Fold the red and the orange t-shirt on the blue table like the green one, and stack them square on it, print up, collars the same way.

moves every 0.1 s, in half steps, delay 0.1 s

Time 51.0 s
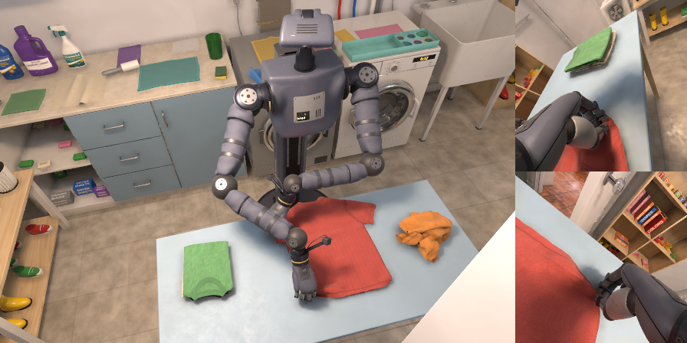C548 R527804374500600500522500402000t517548620i520560625m504556624r487553622l472556609e456740445 L497804442500600500572500570000t518454621i522440626m505445624r487446622l473444609e594752475

R500504500 Lt502480490i499520492l500501500
Rt502518491i500481493r500499500l501499500
R502500500 L502496500l500501500
R502496501 L504488501
R504490501m501494497 L506482500500498500500t501479489m500504498
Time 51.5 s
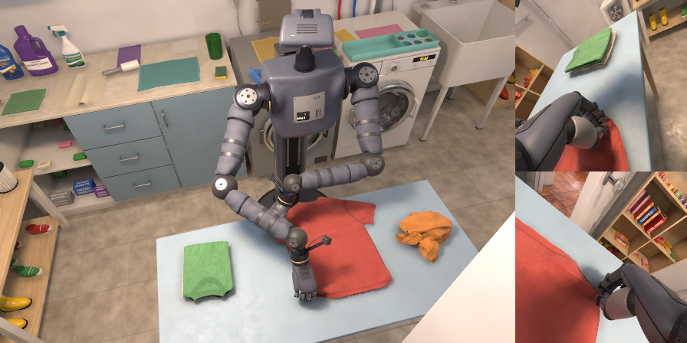C548 R527804375500600500521500402000t517548621i521560626m504555624r487552622l473555609e457740445 L497803442500600500572500570000t518455621i522441626m504446623r487448622l472446609e594752475

R506486500l500499500 L511480501
R509484502 L511476503
R509484502 L513476503
R509484502 L516474504
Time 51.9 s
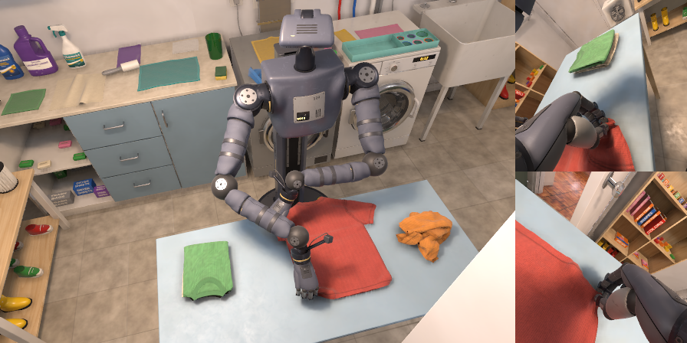C548 R528801375500600500522500402000t517548621i521560626m505555624r487552622l473554609e457739445 L499799443500600500571500570000t518454621i522441626m504447623r487448622l472446609e596751474

R511484501 L520474505500498500500e519486493
R513484503 L524474506
R515484502 L526474506500498500500
R516484504 L529476507
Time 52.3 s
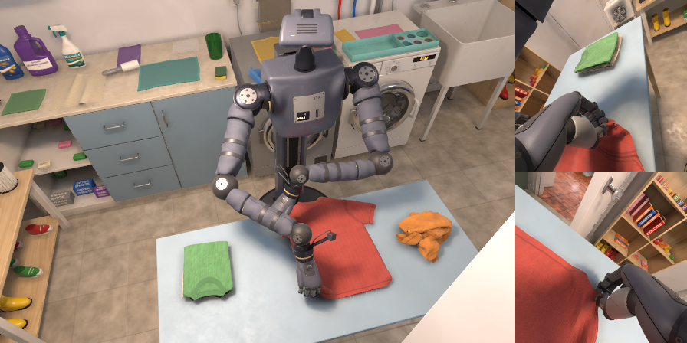C548 R530798375500600500521500402000t517548621i521560626m505555624r487552622l473554609e458738444 L504793444500600500570500571000t518454621i522441626m504447623r487448622l472446609e601748473

R517484504 L531476509500498500500
R519486503 L535478510500496498500
R521488503 L537480509
R522488505 L542482510502498500500
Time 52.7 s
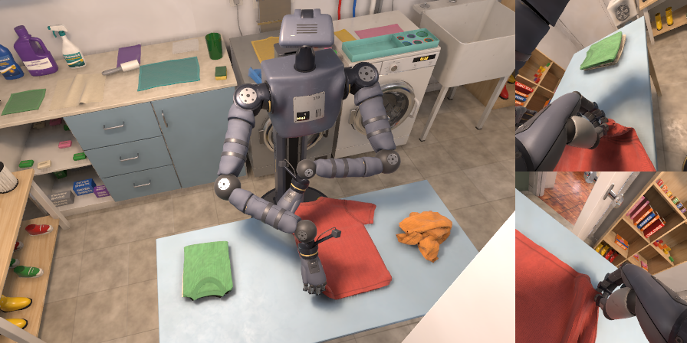C548 R534794376500600500522500402000t517548621i521560626m505555624r487552622l473554609e460737443 L511788446500600499569500573000t517454621i522441626m504447623r487448622l472446609e607747474

R522490505 L544486511502496500500
R524492504 L544490511500496500500
R524494506 L544492511500496500500e542492512
R524496506 L544496511e543492514
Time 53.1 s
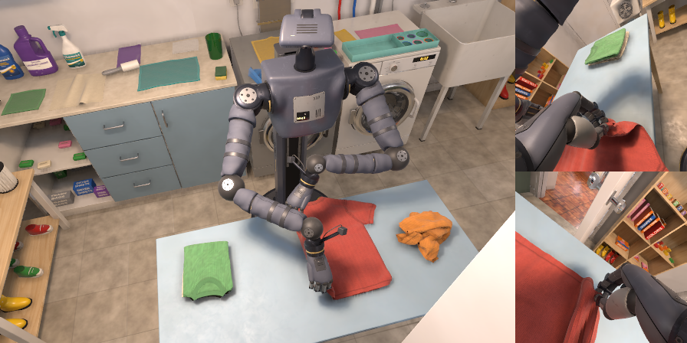C548 R540792377500600500521500402000t517548621i521560626m505555624r487552622l473554609e464737442 L522785448500600500566500575000t517454621i522441626m504447623r487448622l472446609e618745476

R524500504 L544500511500498500500e544494518
R524502504 L544504511500496500500
R524502504 L544508511
R524506504 L542510510502496500500
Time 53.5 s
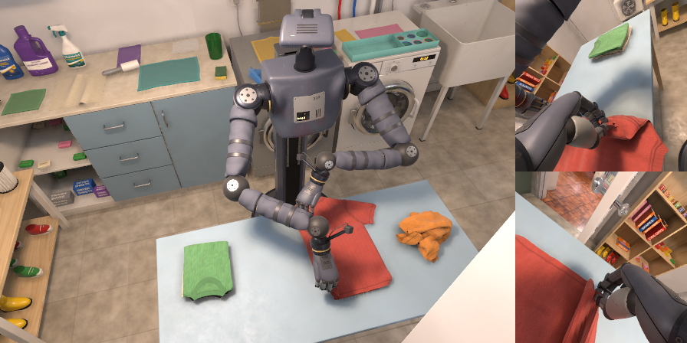C548 R544792378500600500522500402000t517548621i521560626m505555624r487552622l473554609e467738441 L530786450500600500565500576000t517454621i522441626m504447623r487448622l472446609e625745480

R522508505e517498496 L539512509
R520510505 L535516510500498500500
R517508502 L533520508500498500500
R515512502 L531520509500496500500
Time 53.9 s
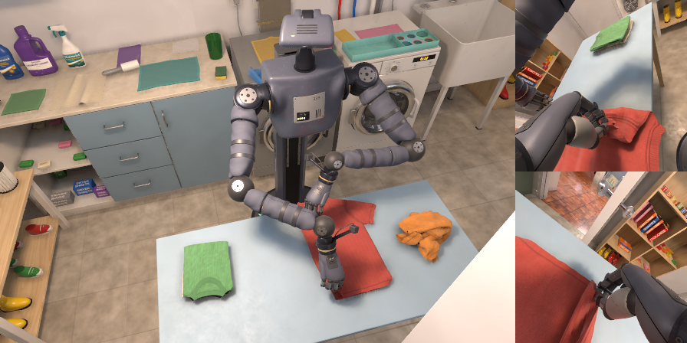C548 R549794379500600500522500402000t517548621i521560626m505555624r487552622l473554609e471738441 L538789452500600500563500577000t517454621i522441626m504447623r487448622l472446609e633745485

R516512504 L527520508
R514512505 L522522507
R509514502 L520524505
R509514502 L519524503500498500500
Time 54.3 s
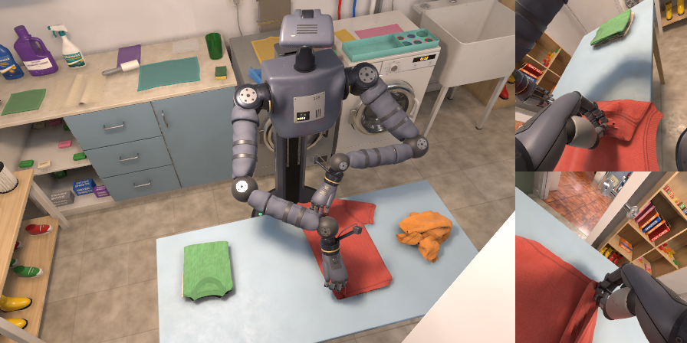C548 R552797380500600500521500402000t517548621i521560626m505555624r487552622l473554609e475739441 L544793454500600500562500578000t517454621i522441626m504447623r487448622l472446609e638746491

R509512502 L516522504
R506512500 L512522505e509500510
R504512501 L509520504
R504510501 L506516500500498500500
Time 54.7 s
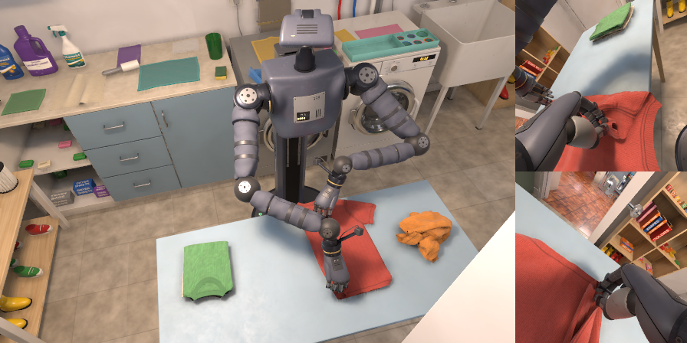C548 R554800380500600500522500402000t517548621i521560626m505555624r487552622l473554609e477740442 L547798455500600500562500579000t517454621i522441626m504447623r487448622l472446609e641747494

R502510501 L504516501
L504510501
hold
hold
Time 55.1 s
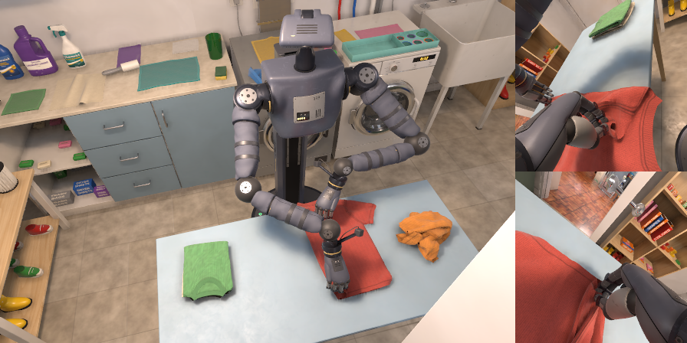C548 R554801380500600500522500402000t517548621i521560626m505555624r487552622l473554609e478741442 L548801455500600500561500579000t517454621i522441626m504447623r487448622l472446609e641747496

hold
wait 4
R491492496499500504500 L487488497
R482486494498500509500 L474476494500502500500
R478484493498500509500 L465472492
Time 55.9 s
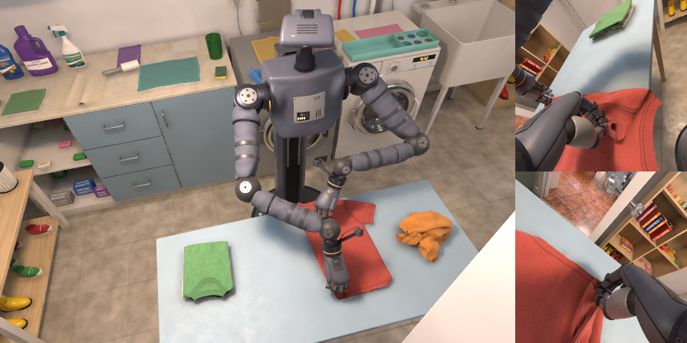C548 R553800380498600500521500402000t517548621i521560626m505555624r487552622l473554609e477741442 L546799455500600500561500579000t517454621i522441626m504447623r487448622l472446609e641747495

R476486494499500511500 L467476492500502498500
R478486495497500511500 L467478492500502500500
R478486495497500511500 L467480492500504500500
R478490495497500513500 L467486494
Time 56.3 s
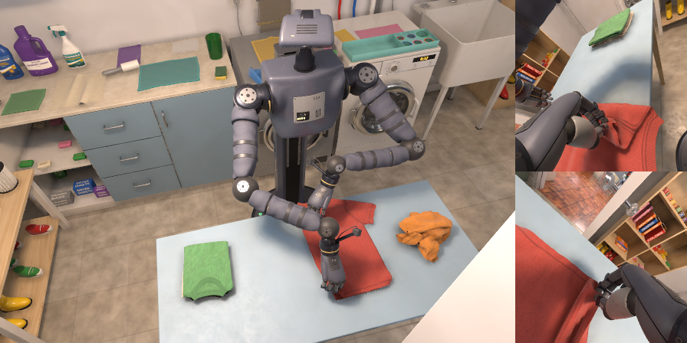C548 R548797378490599498522500402000t517548621i521560626m505555624r487552622l473554609e475739441 L539794453500600500563500578000t517454621i522441626m504447623r487448622l472446609e635747489

R478492493498500515500 L467490494500502500500
R478494493498500515500 L465492492500502500500
R478496493498500515500 L463494491e467498475
R476496494496500517500 L458496490498504500500
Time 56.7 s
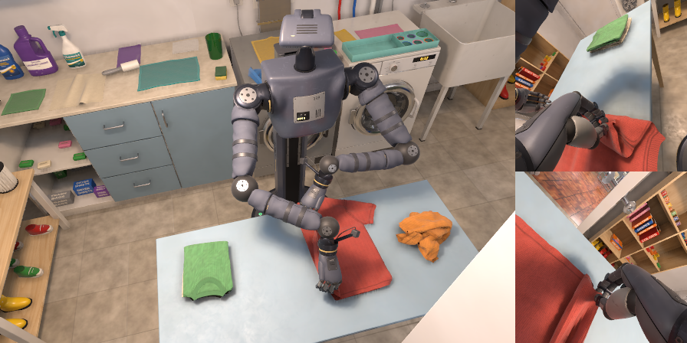C548 R542795377480598496522500402000t517548621i521560626m505555624r487552622l473554609e475737440 L532792451500600500564500577000t517454621i522441626m504447623r487448622l472446609e628748484

R476496494496500517500 L456498489
R476498494496500517500 L458498490500502500500
R480498495496500517500e507488494 L465496490500502500500
R484500496496500517500 L474498494
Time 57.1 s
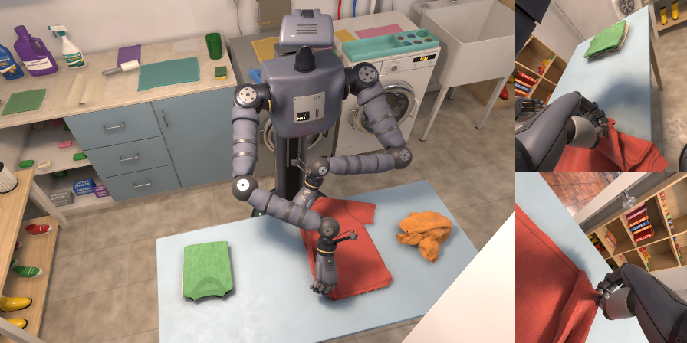C548 R536795375467594493521500402000t517548621i521560626m505555624r487552622l473554609e475735439 L523791449500600500566500575000t517454621i522441626m504447623r487448622l472446609e620748480

R493500498496500517500 L484498496
R500502500498500515500 L496500501
R506500500497500513500 L509500502
R511502503497500513500 L520504505
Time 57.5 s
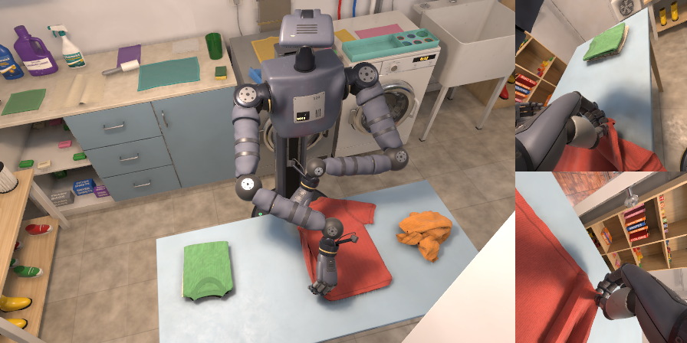C548 R535795375456590491521500402000t517548621i521560626m505555624r487552622l473554609e479734438 L520791448500600500566500575000t517454621i522441626m504447623r487448622l472446609e616748478

R513502503497500513500 L527504508500498502500
R517502502497500513500 L531504509
R517502504497500511500 L534504510500498500500
R517502504496500509500 L534506510500496500500
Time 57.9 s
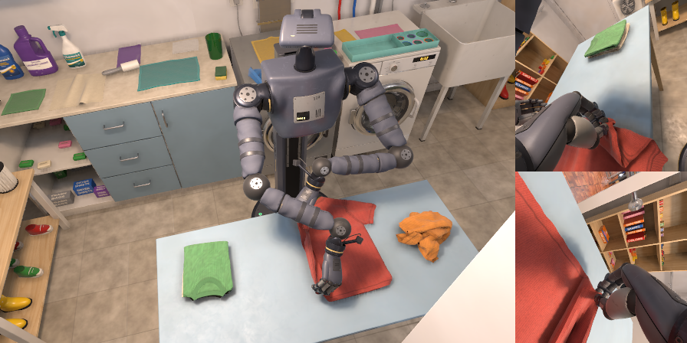C548 R538795375448585489521500402000t517548621i521560626m505555624r487552622l473554609e485734439 L526792449500600500565501576000t517454621i522441626m504447623r487448622l472446609e622749481

R516502504498500509500 L531508509
R515502502498500509500 L527508508e524494513
R515504502498500507500 L524510506501498498500e521494509
R513504503498500507500 L524512506e520498513
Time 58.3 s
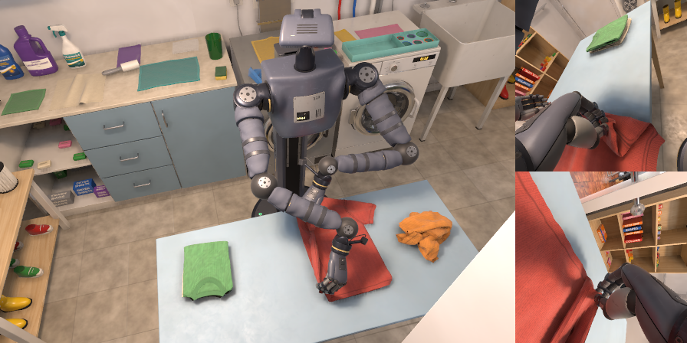C548 R541796376442581487521500402000t517548621i521560626m505555624r487552622l473554609e493734440 L533794451500600500564500577000t517454621i522441626m504447623r487448622l472446609e629748485

R511506503500500506500 L522514507500496500500e521502517
R513506503500500506500 L524516506
R514508505499500504500 L524518506500498500500
R513508503499500504500 L524520506500498500500r500501499
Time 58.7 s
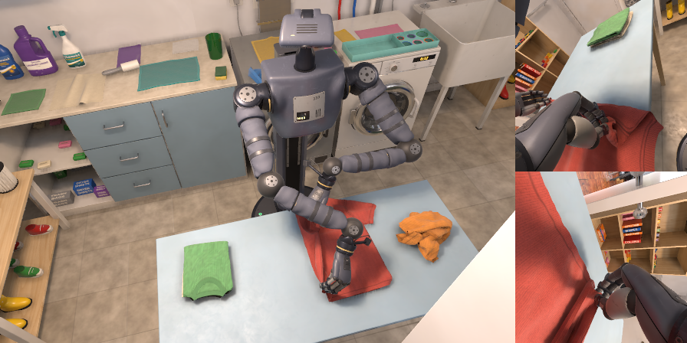C548 R544797377439578487521500402000t517548621i521560626m505555624r487552622l473554609e499735441 L538797453500600500562500578000t517454621i522441626m504447623r487448622l472446609e633748489

R511506501499500504500 L520520505500498500500
R507504502 L511512503
hold
R500500500 L500500502
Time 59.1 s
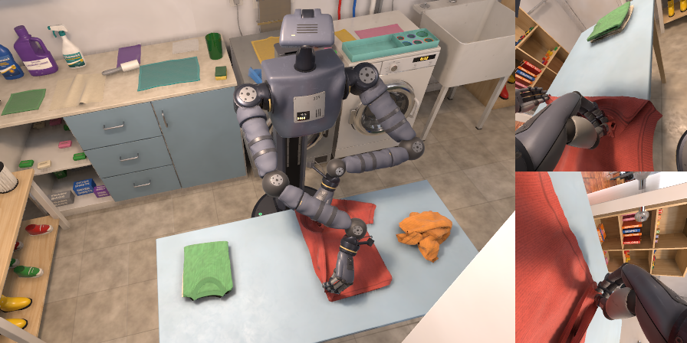C548 R546798377437577486521500402000t517548621i521560626m505555624r487552622l473554609e502735443 L541800453500600500561500579000t517454621i522441626m504447623r487448621l472446609e635749491

hold
R500500500500500498500
R498500499502500491500t500512495i499484495m500496499r500501500l500502500 L500500500
R495500497504500484500t499498501i500492498m500501501r500505500l500505500
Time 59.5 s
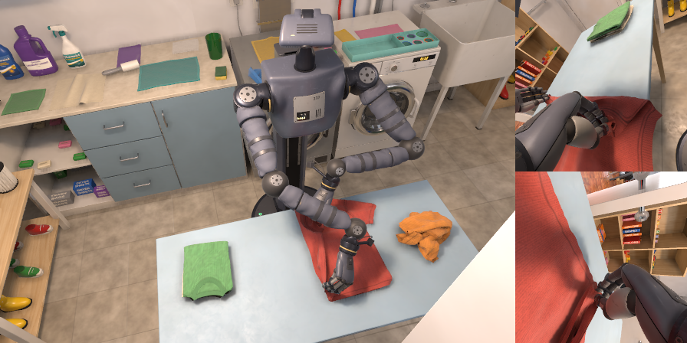C548 R546798377438577486521500402000t517548621i521560626m505555624r487552622l473554609e502735442 L541800453500600500561500579000t517454621i522441626m504447623r487448621l472446609e635749491

R495500497503500481500t498488503i500498499m499504501r500507500l500505500
R495502497503500479500t498485503i500500499m499506501r500507500l500506500
R495502497505500478500t498486503m500505501l500505500
R498500499506500476500i500503500m500503500r500503500l500505500
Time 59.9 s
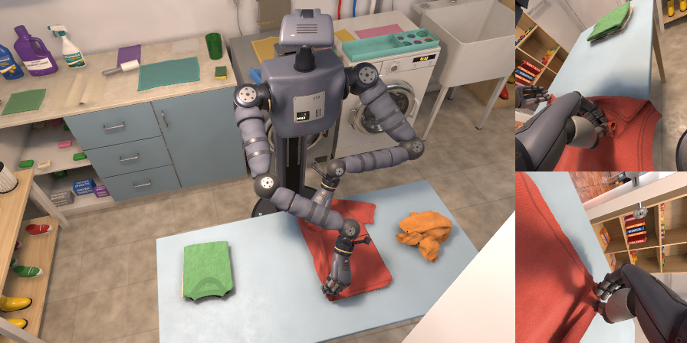C548 R545799376450586489521500402009t515535624i521559625m504559625r487560622l473560609e495736441 L541800453500600500561500579000t517454621i522441626m504447623r487449621l472446609e635749491

R498502499506500476500t500498500
R498502499504500476500i500502500m500502500r500502500l500502500e462500495
R501504498506500474500
R503504497505500472500t500499500i500502500m500502500r500502500l500501500
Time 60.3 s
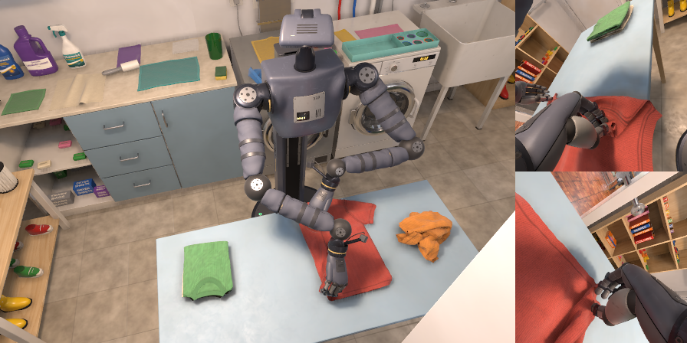C548 R545799376466594492521500402015t515531624i521561625m504562625r487562622l473564609e486736440 L541800453500600500561500579000t517454621i522441626m504447623r487449621l472446609e635749491

R506504500505500472500t500499500l500501500
R506504500506500474500
R508502500506500476500
R511504501505500478500
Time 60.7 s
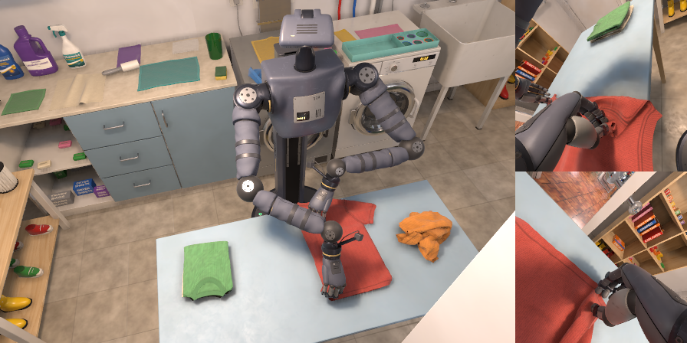C548 R547800376486599497521500402018t515530624i521563625m504563625r487564622l473565609e479738441 L541800453500600500561500579000t517454621i522441626m504447623r487449621l472446609e635749491

R511504503504500483500
R513502503503500487500
R516500504503500487500
R518502506503500487500 Lt501482492i498518493m500503499
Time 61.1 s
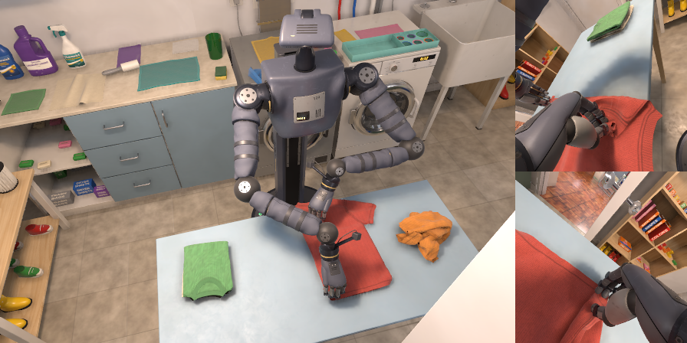C548 R551801377500600500521500402018t515530624i521563625m504563625r487564622l473565609e477740442 L541800453500600500561500579000t517454621i522441626m504447623r487449621l472446609e635749491

R518502506503500487500 L500500502502500500500t500488495i499515495m500501500
R520502505501500489500 L502500501t500490496i499514495
R522502505501500489500 L504500501503500497500t500495498i500511496m500499500r500498500l500498500
R524502506502500491500 L507502502505500495500t498505501i499504498m500496501r500494500l500494500
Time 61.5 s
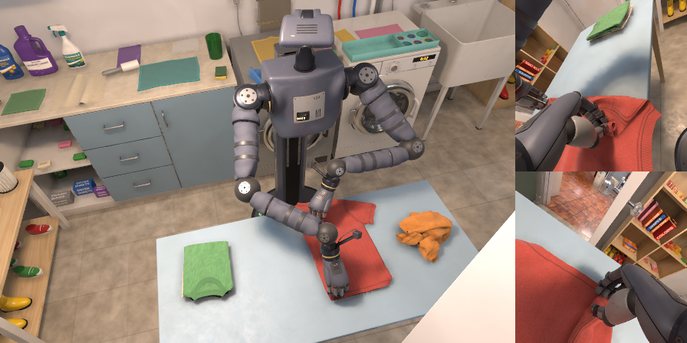C548 R555801378507600502521500402018t515530624i521563625m504563625r487564622l473565609e477742443 L542800454501600501561499579000t517455622i521441626m504446624r487449621l472446609e635749491

R524502506502500491500 L509502504507500494500t498512502i499498499m500493501r500492500l500491500
R522502507500500494500e510498499 L510500506507500496500t498512502r500492500l500494500
R520500505501500496500 L512500505505500497500t499511502i500494500m500495501r500493500l500494500
R522498505 L514502505503500497500t500507501i500496500m500496500r500494500l500495500
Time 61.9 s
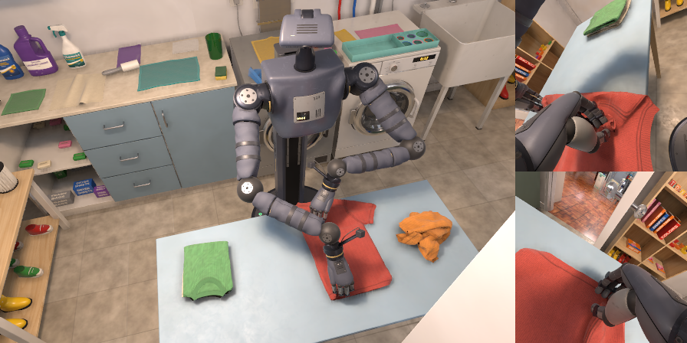C548 R560802379513599503521500402018t515530624i521563625m504563625r487564622l473565609e479742443 L544800455504600506561493579011t515466624i521440625m504439625r487440621l472438609e635748490

R520500507 L518502506503498497500m500497500
R520500507 L522502505503498497500i500498500m500497500r500497500l500497500
R520498507 L524502504503498497500t500501500
R520496507 L524502506503498497500t500502500i500498500m500498500r500498500l500498500
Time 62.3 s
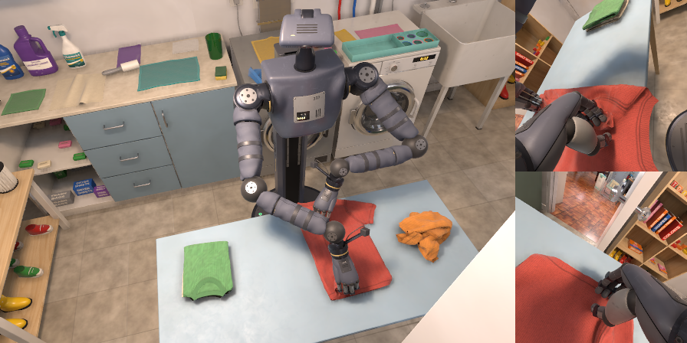C548 R565802381513599503521500402018t515530624i521563625m504563625r487564622l473565609e482742443 L548801456506599508560490579020t515471624i521436625m504435625r487434621l472433609e638747491

R516496506 L526500506503498497500
R514494507l500501500 L526500506503498497500t500502500i500498500m500498500r500498500l500498500
R513492509 L524500506
R511490510500498500500t500498500i500502500m500502500r500502500l500502500 L522500505502498500500t500502500i500498500m500498500r500498500l500498500
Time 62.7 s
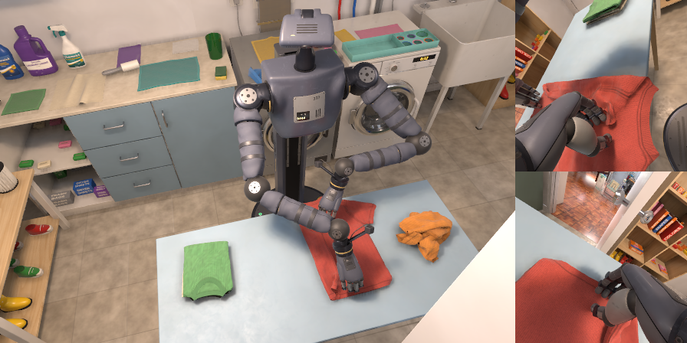C548 R569800382513599503521500402018t515530624i521563625m504563625r487564622l472566609e486742443 L554801457508599511559487580025t515473624i521433625m504433625r487432621l472431609e642744494

R509486510499494502500 L522498505500494500500
R509480510499492504500t500497500i500503500m500503500r500503500l500503500 L522492505500494500500t500502500i500498500m500498500r500498500l500498500
R509476510499490504500l500502500 L521484503498492500500t500502500
R507472511499488504500t500497500i500503500m500503500r500503500l500503500 L519478501496490501500t500502500i500498500m500498500l500498500e517486508
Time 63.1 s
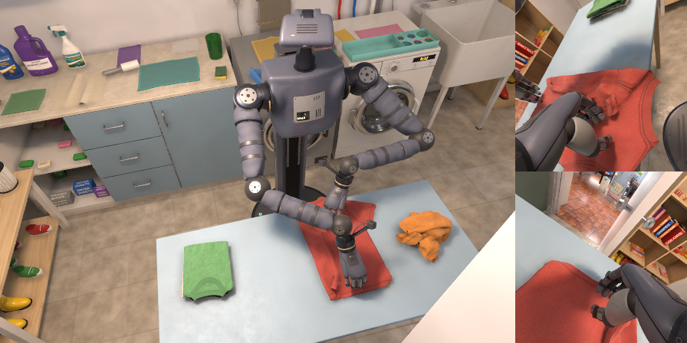C548 R570797384511599503526500403023t515528624i521566625m504566625r487566622l472568609e486741443 L558800458507599511556487582028t515475624i521432625m504431625r487430621l472429609e645743497

R503470512498488507500 L519476503497490503500t500502500r500499500
R503472512498488507500 L517476502497490503500
R502482508499492504500 L511484501
R501492504
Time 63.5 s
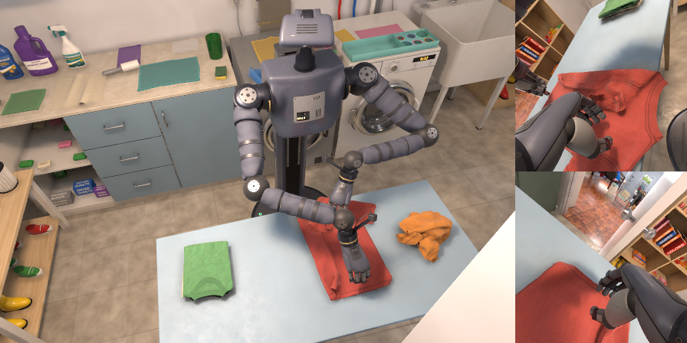C548 R571791387507600502534500406027t515526624i521568625m504568625r487569622l472571609e485739441 L562795458505599509550490586032t515477624i521430625m504430625r487429621l472428609e649741500

hold
hold
R458494498500494502500t500501500r500498500l500499500e457492494 L535488491498490500500t500498500i500502500m500502500r500502500l500502500
R418486496499490502500t501505499i500498500m500499500r500497500l500497500e416488495 L570476484495482503500t501495499m500501500r500505500l500504500
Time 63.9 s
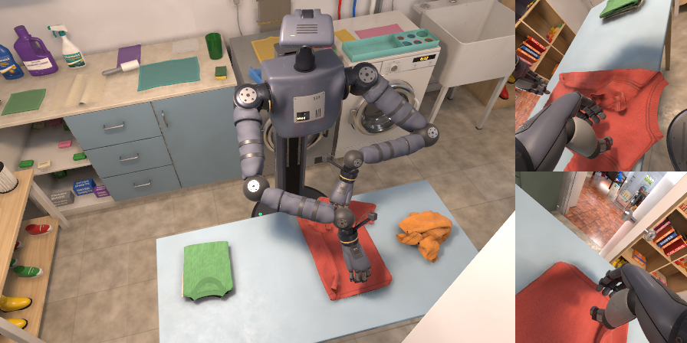C548 R568791387506600503536500407027t515526624i521568625m504568625r487568622l472570609e482738440 L565794458505600508547490588031t515476624i521430625m504430625r487429621l472428609e651739501

R400482497497488505500t500503500i500497500m500497500e401486499 L579472478493482504500t500497500m500503500r500503500
R404482504499486504500t500505500i500498500m500499500r500497500l500497500 L568474474494484501500t500496500i500501500m500501500r500504500l500504500
R411484508499484504500t501512497i500494499m500497499l500498500 L558476469494486501500t501488497i500506499m500503499
R418488511499484504500t501500500i500499500m500499500r500497500l500497500 L551480464494488501500t500497500i500504500m500505500r500504500l500503500
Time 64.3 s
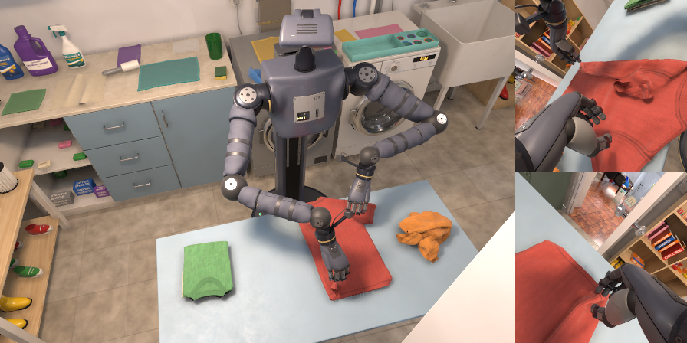C548 R550787387503600501544500410020t515531624i521566625m504566625r487565622l472567609e466736440 L579789453502600505537495593025t515472624i521432625m504432625r487434621l472432609e658733509

R430490516499484504500t500504499i500497500m500497500 L544482462494490501500t500499501i500503501
R441492521499482502500t499497502r500498500l500498500 L535484460496492501500t499502502i500502501m500504501r500503500l501503500
R456494528500480502500t499500500i500499500m500499500 L526490456496496501500t500497500i500502500m500501500
R469496533500480502500t501507498i500495499m500498499r500498500l500498500 L519494452496498501500t501489497i500507498m500503499r500502500l500502500
